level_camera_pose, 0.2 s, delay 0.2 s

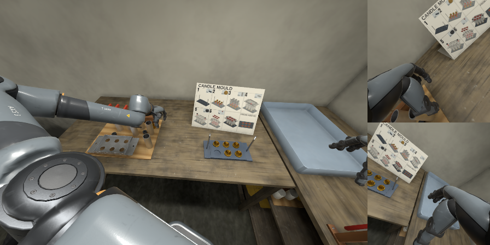R 504 349 182, 1 100 -1, 32 1 95, 96, tips 17 -13 122, 29 106 123, 6 107 125, -18 107 121. L -137 502 514, 1 100 0, -33 0 -94, 33, tips 17 -12 124, 27 -80 125, 6 -44 75, -13 -40 66. Base. Head 27 45. Camera 647, 0 70 71, 100 0 0
R626587296501600499532501595096t500500500i500500500m500500500r500500500 L466626379501600500467500406033t500500500i500500500m500500500r500500500 B500500500 E500500

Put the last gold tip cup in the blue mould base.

L447627385501600500467500406033t500501500i500499500m500500499
